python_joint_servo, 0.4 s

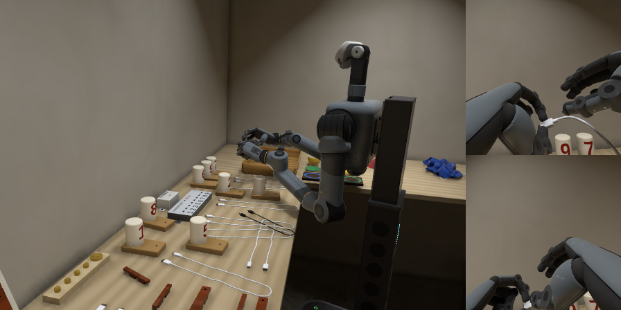R joints -4 25 -20 131 42 -23 33, 529 -46 229, 33 87 -36, 82 -8 57, 34, tips 17 22 123, 26 72 124, 6 72 124, -13 40 67. L joints -8 5 -38 110 -78 -34 107, 542 5 183, 80 -38 -47, -60 -41 -69, 1, tips 17 -33 107, 25 -56 109, 6 -45 64, -13 -42 57. Torso joints 695. Base. Camera -222 1423 607, 48 -84 -26, -86 -50 3
right.servo_j([-0.067, 0.445, -0.357, 2.286, 0.726, -0.409, 0.573])
right.gripper.move(0.034)
right.move_thumb(0.017, 0.022, 0.123)
right.move_index(0.026, 0.072, 0.124)
right.move_middle(0.006, 0.072, 0.124)
right.move_ring(-0.013, 0.040, 0.067)
left.servo_j([-0.137, 0.089, -0.662, 1.925, -1.354, -0.587, 1.860])
left.gripper.move(0.001)
left.move_thumb(0.017, -0.033, 0.107)
left.move_index(0.025, -0.056, 0.109)
left.move_middle(0.006, -0.045, 0.064)
left.move_ring(-0.013, -0.042, 0.057)
torso.move(0.695)
base.move(0.000, 0.000, 0.000)

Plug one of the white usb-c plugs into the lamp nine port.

right.servo_j([-0.070, 0.424, -0.418, 2.216, 0.719, -0.340, 0.522])
right.move_thumb(0.017, 0.021, 0.123)
right.move_ring(-0.013, 0.040, 0.066)
left.servo_j([-0.135, 0.093, -0.667, 1.923, -1.374, -0.597, 1.888])
left.move_thumb(0.019, -0.043, 0.103)
left.move_index(0.024, -0.046, 0.103)
left.move_ring(-0.013, -0.043, 0.057)
